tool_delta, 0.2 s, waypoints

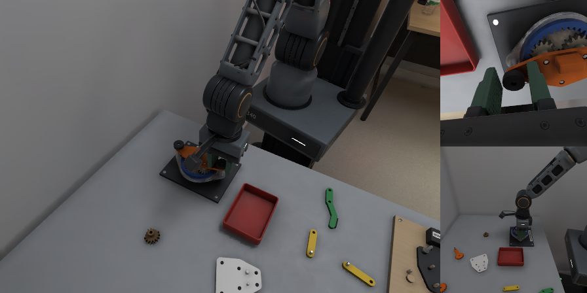R 29 489 397, 0 100 0, -89 0 46, 34. Base. Camera 566, 4 74 67, 100 -5 0

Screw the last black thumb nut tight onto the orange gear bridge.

R500500500500499443500 B500500500
